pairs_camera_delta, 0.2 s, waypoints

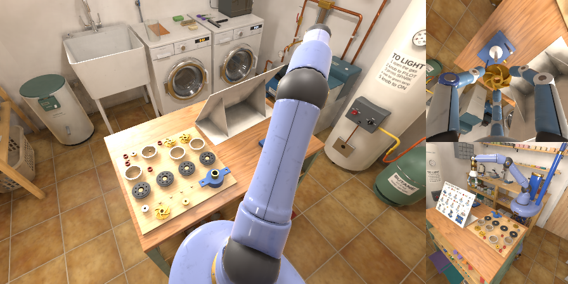R 304 -141 801, -1 66 75, -73 -51 44, 51, tips 0 -33 147, 29 17 146, -30 17 146. Base. Head -29 49. Camera 754, 0 -66 -75

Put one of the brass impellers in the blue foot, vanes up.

position x=+2 y=+10 z=+15 rotation rx=+0.0 ry=+0.4 rz=+0.0 grip=-15 thumb thumb_x=+0 thumb_y=+6 thumb_z=-1 index index_x=-7 index_y=-4 index_z=-2 middle middle_x=+8 middle_y=-5 middle_z=-2 | base forward=+0 left=+0 turn_left=+0.0
